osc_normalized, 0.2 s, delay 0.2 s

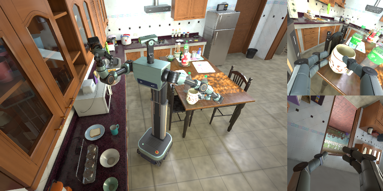R 519 -24 899, 40 86 -30, -90 32 -29, 36, tips 0 -27 146, 12 26 146, -12 26 146. L -386 411 200, -38 -87 -32, -92 32 21, 36, tips 0 27 145, 12 -26 146, -12 -26 147. Camera 1044 650 1256, -63 -48 -61, -57 82 -6

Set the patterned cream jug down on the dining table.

[0.002, 0.001, -0.001, 0.000, 0.000, 0.000, 0.43, 0.000, 0.000, 0.000, 0.000, 0.000, 0.000, 0.000, 0.000, 0.000, 0.033, 0.040, 0.017, 0.000, 0.000, 0.000, 0.43, 0.000, 0.000, 0.000, 0.000, 0.000, 0.000, 0.000, 0.000, 0.000]
